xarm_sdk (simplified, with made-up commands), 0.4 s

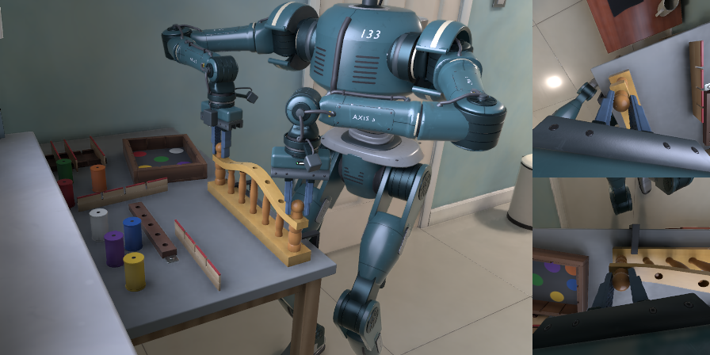R 333 -209 115, 0 0 -100, 13 99 0, 25. L 461 125 121, -1 0 -100, 58 -81 -1, 25. Base. Camera 1213 630 586, -72 -56 -41, -63 77 5
right.set_servo_cartesian([332.6, -209.0, 115.2, -179.8, 0.2, 172.7])
right.set_gripper_position(197)
left.set_servo_cartesian([460.5, 124.8, 121.2, -179.3, 0.5, 35.7])
left.set_gripper_position(197)
base.move(0.0, 0.0, 0.0)

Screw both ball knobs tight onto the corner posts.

right.set_servo_cartesian([330.0, -209.8, 115.3, -180.2, -0.4, 126.2])
right.set_gripper_position(155)
left.set_servo_cartesian([456.8, 123.5, 121.1, -180.6, 1.3, -10.9])
left.set_gripper_position(155)
